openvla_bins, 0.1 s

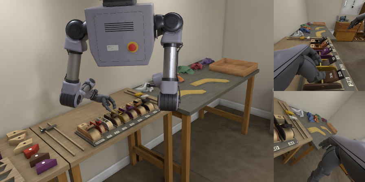R 197 54 1591, 20 88 43, 41 -47 78, 96, tips 15 -12 123, 26 105 124, 5 106 125, -16 106 122, -40 102 103. L -170 120 1660, 55 83 -1, -54 34 -77, 31, tips 15 -25 124, 23 -70 126, 5 -71 125, -11 -40 66, -27 -38 59. Base. Camera 1698, -6 -92 -39

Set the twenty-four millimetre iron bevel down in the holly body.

128 128 128 128 128 128 255 128 128 128 128 128 128 128 128 128 128 128 128 128 128 128 111 130 126 129 113 128 89 128 128 128 128 128 128 128 128 128 128 128 128 128 128 128 128 128 128
